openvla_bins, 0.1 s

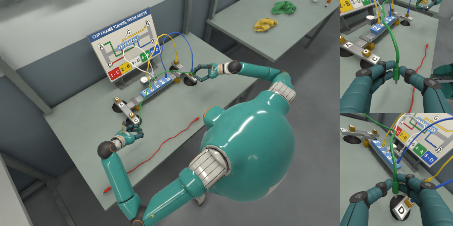R 153 -240 1173, -87 5 49, 0 -100 9, 6, tips 0 -15 144, 12 7 146, -12 10 146. L -162 82 959, 36 -27 89, 92 29 -28, 6, tips 0 12 144, 12 -9 146, -12 -12 146. Base. Camera 1040, 1 -53 -85

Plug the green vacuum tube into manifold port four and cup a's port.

128 128 127 127 123 139 0 128 128 128 128 128 128 128 128 128 136 114 136 133 128 119 0 128 128 128 128 128 128 128 128 128 128 128 128
